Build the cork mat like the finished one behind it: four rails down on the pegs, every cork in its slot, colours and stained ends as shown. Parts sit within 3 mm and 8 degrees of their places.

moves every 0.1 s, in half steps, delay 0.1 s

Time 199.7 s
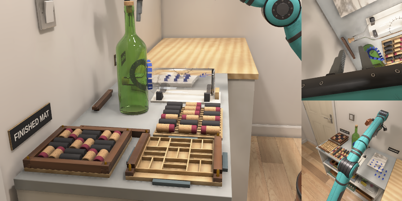C519 R481537582493599490593503463034

R425636432511494501500
R440642423513486502500
R452644425513480502500
R462642428512476504500
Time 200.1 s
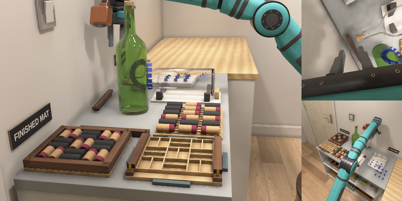C519 R466560572493600496593505464034

R471624437509476504500
R481594453507480504500
R491556469
R497524487502494501500
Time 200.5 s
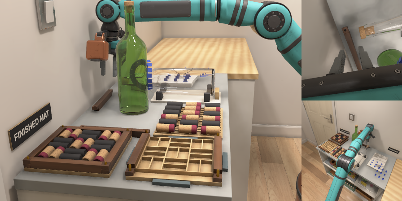C519 R460583561492600501597508478034

R500506496
hold
hold
hold
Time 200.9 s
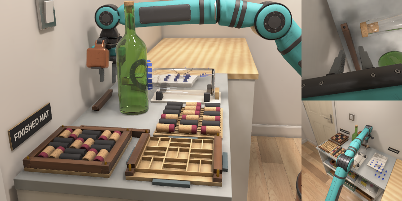C519 R460586559492600502598508480034

R500512500499498502500
R496530498499494502500
R494552495500492500500
R492564494500492500500
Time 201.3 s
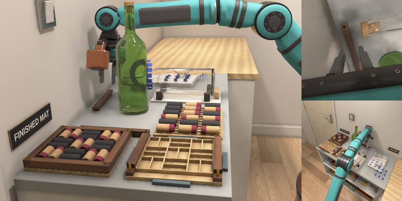C519 R459588559491600501598509481034

R496558496
R500542500
R502520501
hold
